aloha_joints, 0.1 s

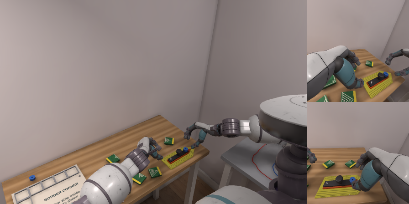R joints 66 68 -65 124 30 -45 92, 657 -212 86, 19 49 -85, 97 -21 10, 53, tips 21 21 153, 34 94 154, 9 94 154. L joints 75 52 -76 119 30 -35 92, 662 5 103, 6 -68 -73, -99 7 -14, 54, tips 20 -20 154, 34 -95 155, 9 -95 155. Torso joints 508. Base. Camera -47 459 911, 73 -44 -52, -50 -87 3
[1.303, 0.901, -1.322, 2.072, 0.532, -0.614, 1.599, 0.46, 0.020, -0.020, 0.154, 0.034, -0.095, 0.155, 0.009, -0.095, 0.155, 1.145, 1.192, -1.142, 2.160, 0.531, -0.784, 1.603, 0.44, 0.021, 0.021, 0.153, 0.034, 0.094, 0.154, 0.009, 0.094, 0.154, 0.508, 0.000, 0.000, 0.000]

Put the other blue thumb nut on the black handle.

[1.461, 0.979, -1.459, 2.013, 0.774, -0.519, 1.381, 0.45, 0.021, -0.021, 0.154, 0.034, -0.094, 0.155, 0.009, -0.095, 0.155, 1.029, 1.265, -1.092, 2.059, 0.705, -0.360, 1.462, 0.44, 0.021, 0.021, 0.153, 0.034, 0.094, 0.154, 0.009, 0.095, 0.154, 0.509, 0.000, 0.000, 0.000]
